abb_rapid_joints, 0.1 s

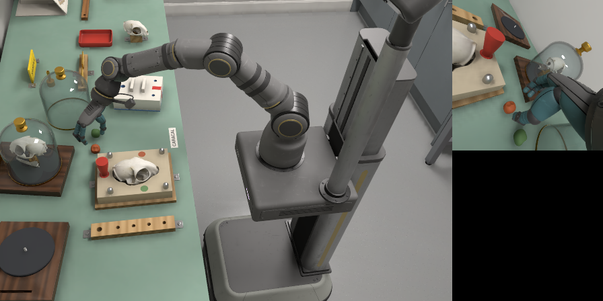R joints 13 41 -9 78 50 46 -80, 603 -96 67, 0 1 -100, 87 50 0, 44, tips 12 11 104, 20 68 106, 6 67 105. Torso joints 498. Base. Camera 455 855 1079, -17 -64 -75, -98 17 8
MoveAbsJ [13.0,41.3,-9.5,77.8,49.9,46.3,-79.8], vmax, fine, tool0;
g_MoveTo 44.0;
Set_thumb [12.2,10.9,104.3];
Set_index [19.8,67.7,105.5];
Set_middle [5.6,67.3,105.0];
Set_torso [497.7];
Set_base [0.0,0.0,0.0];

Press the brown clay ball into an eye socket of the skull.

MoveAbsJ [13.0,41.4,-9.4,78.4,50.1,45.2,-80.1], vmax, fine, tool0;
g_MoveTo 43.9;
Set_thumb [12.4,10.5,104.3];
Set_index [19.8,68.0,105.5];
Set_middle [5.6,67.3,104.9];
Set_base [0.1,0.1,0.0];
